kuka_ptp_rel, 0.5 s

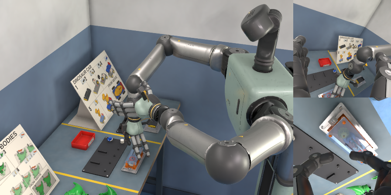R joints 89 46 -108 106 -66 -7 29, 505 -215 67, 7 8 -99, -50 86 4, 26, tips 0 -24 129, 23 102 129, 0 20 130, -23 102 130. L joints 116 51 -124 137 15 -26 -157, 515 -34 445, 57 -82 -7, -76 -56 33, 126, tips 0 76 145, 23 -74 147, 0 -74 147, -23 -74 147. Torso joints 763. Camera 527 1134 1118, -5 -86 -50, -100 5 2

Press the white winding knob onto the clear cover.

R: PTP_REL {A1 -2.63, A2 6.76, A3 2.68, A4 1.28, A5 4.40, A6 -1.86, A7 25.31}
R: GRIP(23.8)
R: SET_thumb({thumb_x 0.0, thumb_y 2.0, thumb_z 1.2})
R: SET_index({index_x 0.0, index_y 1.7, index_z -0.6})
R: SET_middle({middle_x 0.0, middle_y 2.1, middle_z 1.2})
R: SET_ring({ring_x 0.0, ring_y 2.0, ring_z -0.2})
L: PTP_REL {A1 0.11, A2 0.00, A3 0.04, A4 -0.01, A5 -0.11, A6 0.00, A7 0.15}
